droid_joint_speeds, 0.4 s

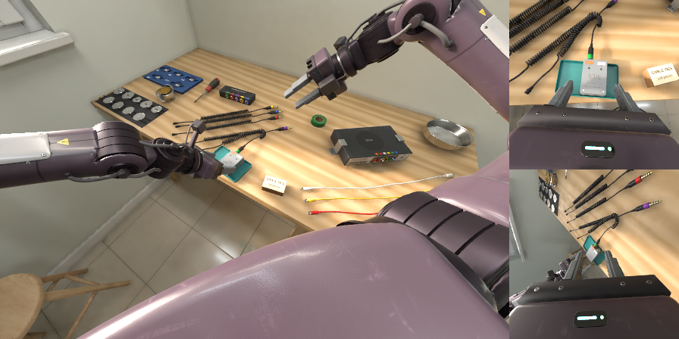R joints -30 93 52 110 -69 33 149, 479 -302 209, 37 59 -71, -23 -69 -69, 41. L joints 116 30 -121 120 -27 -8 -64, 460 -59 58, 32 -57 -75, -88 -48 0, 78. Torso joints 570. Camera 121 -30 490, 52 -22 -82, -39 -92 0

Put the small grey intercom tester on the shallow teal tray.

[-0.01, 0.00, 0.00, 0.00, 0.01, 0.00, 0.00, 0.63, 0.37, 0.48, 0.07, 0.56, 0.02, -0.17, 0.02, 0.29, 0.002]
